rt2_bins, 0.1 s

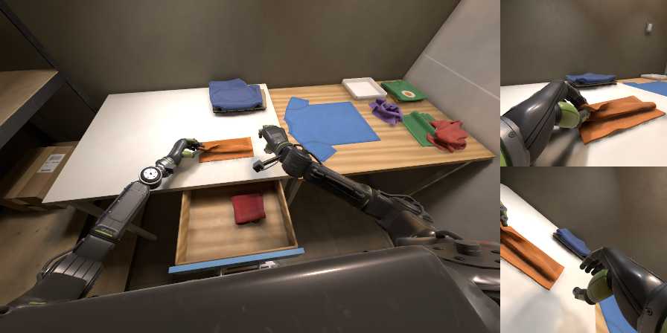R 528 -126 896, 52 9 -85, 84 14 53, 40, tips 14 19 124, 21 74 125, 4 74 126, -12 75 122, -28 77 109. L 580 129 839, 36 -71 -60, -85 1 -52, 0, tips 16 -44 123, 20 -57 125, 5 -54 124, -12 -50 122, -28 -53 110. Base. Head -8 55. Camera 94 -10 1374, 57 -8 -82, -14 -99 0

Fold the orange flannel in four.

0 128 128 128 128 128 128 148 128 128 128 128 128 128 128 128 128 128 128 128 128 128 128 128 128 130 128 126 128 255 128 128 128 128 128 128 128 128 128 128 128 128 128 128 128 128 128 128 128 128
